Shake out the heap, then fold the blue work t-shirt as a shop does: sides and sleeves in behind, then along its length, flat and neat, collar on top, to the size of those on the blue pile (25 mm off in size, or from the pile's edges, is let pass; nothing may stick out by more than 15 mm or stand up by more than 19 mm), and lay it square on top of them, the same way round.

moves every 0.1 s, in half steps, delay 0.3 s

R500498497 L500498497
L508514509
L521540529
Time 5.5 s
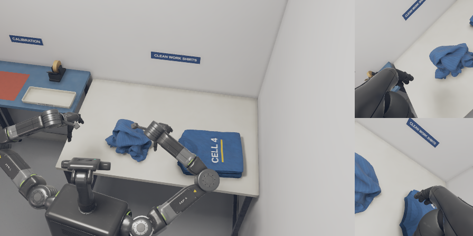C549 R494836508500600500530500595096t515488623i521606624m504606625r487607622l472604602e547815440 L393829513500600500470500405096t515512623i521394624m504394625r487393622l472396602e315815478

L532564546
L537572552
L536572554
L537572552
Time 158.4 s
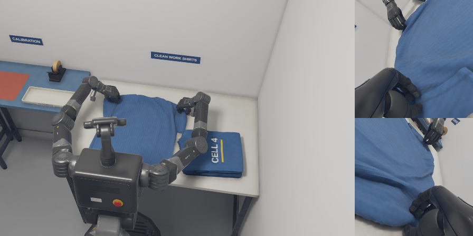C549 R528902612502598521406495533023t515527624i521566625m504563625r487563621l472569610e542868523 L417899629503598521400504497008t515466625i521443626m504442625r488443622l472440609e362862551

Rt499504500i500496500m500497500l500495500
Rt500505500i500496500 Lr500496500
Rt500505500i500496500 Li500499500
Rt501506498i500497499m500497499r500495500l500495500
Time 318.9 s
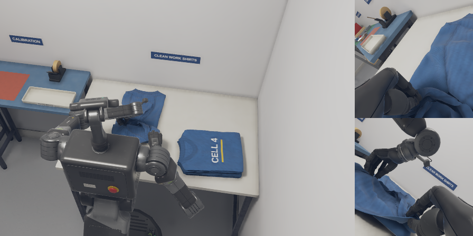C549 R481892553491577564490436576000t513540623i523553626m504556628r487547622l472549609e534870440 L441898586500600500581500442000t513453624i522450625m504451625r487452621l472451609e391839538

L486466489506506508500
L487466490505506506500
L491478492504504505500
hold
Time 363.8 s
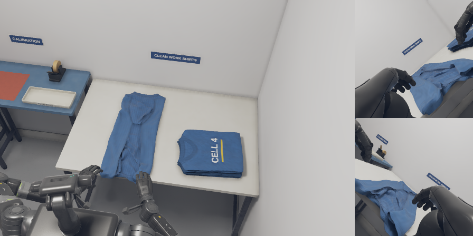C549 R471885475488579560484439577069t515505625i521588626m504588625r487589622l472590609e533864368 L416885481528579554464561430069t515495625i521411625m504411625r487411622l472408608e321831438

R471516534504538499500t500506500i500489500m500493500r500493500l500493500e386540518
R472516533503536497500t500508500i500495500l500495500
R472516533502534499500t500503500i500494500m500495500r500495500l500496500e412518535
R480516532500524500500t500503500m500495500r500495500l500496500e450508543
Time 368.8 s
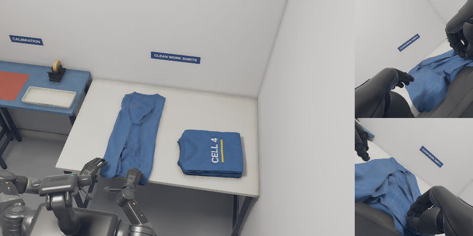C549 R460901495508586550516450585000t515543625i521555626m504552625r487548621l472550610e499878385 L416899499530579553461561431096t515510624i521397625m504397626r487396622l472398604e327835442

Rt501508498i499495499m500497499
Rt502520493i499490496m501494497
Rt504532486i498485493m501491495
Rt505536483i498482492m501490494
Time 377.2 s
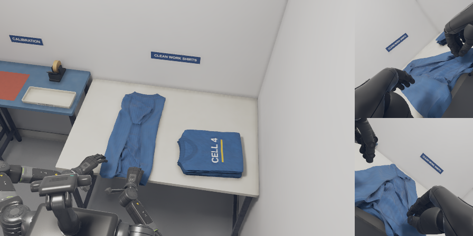C549 R461893493505585553508447584000t515543624i521555626m505551625r487553621l472555610e504876384 L416889499528588537447547429083t515502624i521404626m504404625r488404622l472404607e324821445

R549488471508484501500t500497501i500501500m500504501r500503500l500502500 L531492513492524509500t500495500i500504500m500505500r500505500l500507501
R547488472507484502500t500492500i500507500m500508500r500508500l501506500 L531492513492524509500t500496500i500504500m500505500r500505500l500505501
R544486472506484501500t500497500i500503500m500503500r500503500l500503500 L531488513492524509500t500496500i500507500m500505500r500505500l500505500
R545486473506484501500t500492500i500507500m500508500r500507500l500507500 L529490513492522509500t500496500i500504500m500505500r500505500l500503500
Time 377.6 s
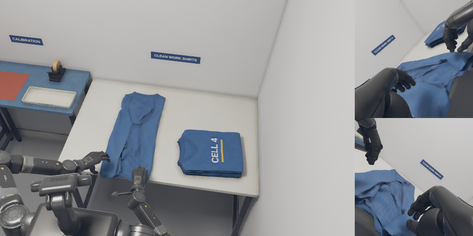C549 R468890489500582557500443582007t515536624i521558625m504558625r487559621l472560610e515873380 L420886500526593527434538435070t515495624i521410626m504410625r488410622l472410609e327810450

R544488472506484501500t500498500i500502500m500502500r500502500l500503500 L530490514493524508500t500496500i500504500m500505500r500505500l500505500
R543494473504488499500t500493500i500506500m500507500r500506500l500507500 L534496511497526503500t500496500i500505500m500505500r500505500
R541496474503490500500t500498500i500502500m500502500r500502500l500503500 L540500508502530496500t500494500m500505500r500505500l500506500
R541500477500490500500t500493500i500507500m500507500r500507500l500507500 L541506506504530492500t500496500i500505500m500505500r500505500l500504500
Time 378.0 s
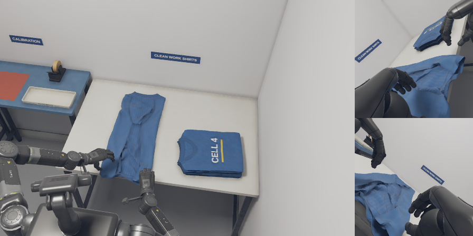C549 R475887485494580560492440580018t515531624i521563625m504563625r487564621l473565610e528867374 L425885502524595519424531443060t515491624i521416626m504416626r488416622l472416609e335802456

R541500477500490500500t500498500i500502500m500502500r500502500l500502500 L540506508505530491500t500494500i500505500m500505500r500505500l500505500
R542500479500492500500t500493500i500507500m500506500r500507500l500507499 L540506508504532489500i500505500m500505500r500505500l500504500
R538502477500492500500t500489500i500510500m500510500r500510500l500510499 L542508507504530489500t500496500i500505500m500505500r500504500
R527500486t500487500i500513500m500513500r500512500l500511500 L542510504504522486500t500496500i500504500
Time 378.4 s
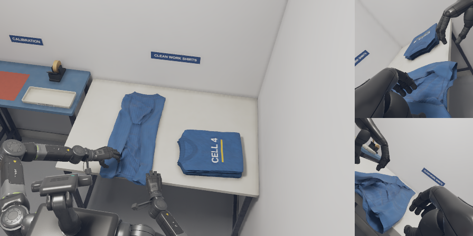C549 R484887479489579560486439578031t515524624i521570625m504570625r487571621l473573610e536861367 L434885504529595513414532461048t515485624i521422626m504423626r488423622l472423609e341803459

R511500491r500509500 L545514502506514485500t500498500i500502500m500501500
L545518502505508483500t500490498i500505499m500503499
Rl500502500 L545520502505506481500t500499500i500501500m500501500
L544520503505506481500t500499500
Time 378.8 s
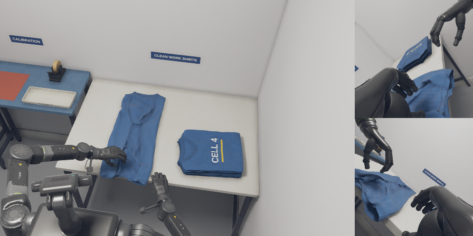C549 R490887476486579560482439577054t515512624i521582625m504582625r487582622l473584609e542855363 L442887505538592510411539477037t515480624i521428626m504428626r488428622l472426609e346813460

L540518501505506483500t500503501m500499500
L527510501502504490500
L512504498
hold
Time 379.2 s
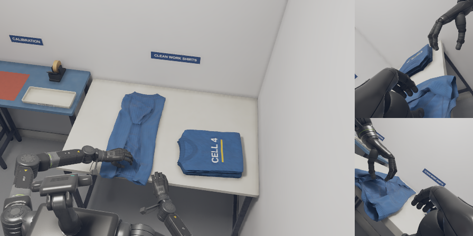C549 R490887476486579560482439577059t515510624i521584625m504584625r487585622l472587609e542855362 L452891506549587510415550483032t515477624i521429625m504429625r488428622l472426609e351826458

hold
hold
hold
hold
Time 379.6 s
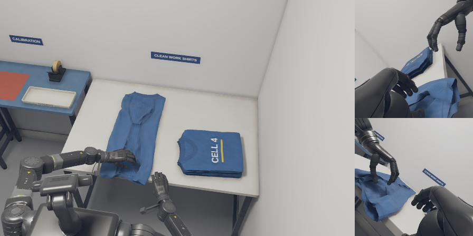C549 R490887476486579560482439577060t515510624i521584625m504584625r487585622l472587609e542855362 L454892506552585510416553484034t515478625i521429626m504429625r488428622l472426609e355830457

R497498500 L497498500
hold
hold
L496496498
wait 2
L510502500502500496500t500501500i500498500m500498500r500499500l500499500
L522506498502500493500t500502500i500497500m500497500r500498500l500497500
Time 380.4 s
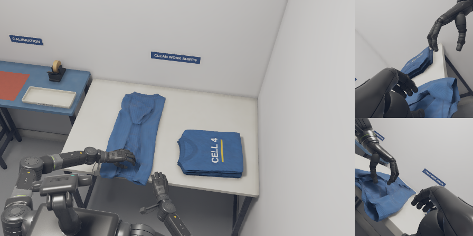C549 R490887476486579560482439577060t515510624i521584625m504584625r487585622l472587609e542855363 L454892506552585510416553484034t515478625i521429626m504429625r488428622l472426609e354830457

L529510497501500492500
L529508497501500492500t500502500i500498500r500498500
L528508500501500492500t500502500i500498500m500499500l500498500
L528508500502500490500t500502500m500498500r500498500
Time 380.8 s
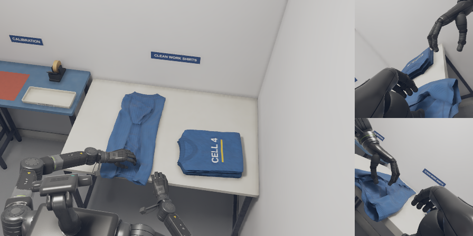C549 R490887476486579560482439577060t515510624i521584625m504584625r487585622l472587609e542855363 L455892506553584511417554484035t515478625i521428626m504428625r488427622l472426609e356832456

L528508500502500490500t500502500i500498500m500498500l500498500
L527508499504500492500t500502500
L524506498
L523504500
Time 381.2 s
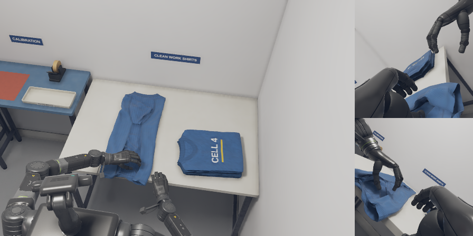C549 R490887476486579560482439577060t515510624i521584625m504584625r487585622l472587609e542855363 L462894506558581511421559485041t515481625i521425626m504425625r488425622l472422609e361837455

L520500502
L520500502
L518500501
L520500499
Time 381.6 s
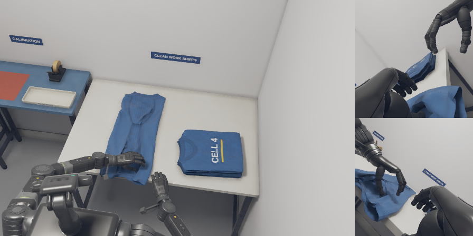C549 R490887476486579560482439577060t515510624i521584625m504584625r487585622l472587609e542855363 L466895506561579512423562486043t515483625i521424626m504424625r488424622l472421609e366840454

L518502501
L518500501
L513500500
hold
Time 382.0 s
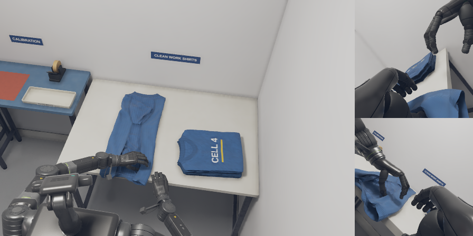C549 R490887476486579560482439577060t515510624i521584625m504584625r487585622l472587609e542855363 L471896506561579512423562486044t515483625i521424626m504424625r488424622l472421609e371841454

hold
hold
hold
L494500499499500498500t500498500i500502500m500501500r500501500l500502500
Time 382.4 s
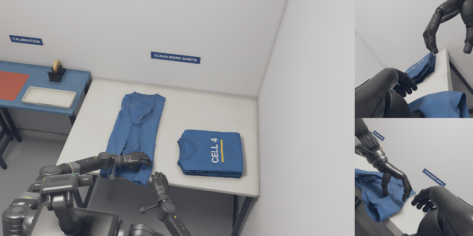C549 R490887476486579560482439577060t515510624i521584625m504584625r487585622l472587609e542855363 L474896507561579512423562486044t515483625i521424626m504424625r488424622l472421609e374841453

Lt501495500r500505500l500506500
L492502499t501486498i500507499m500503500r500506500
L493500498502502499500t500496500i500505500m500504500r500504500
L493502498t500498500i500504500m500505500r500503500l500502500
L493500498t500500501i500504500m500505500r500504500l500504500
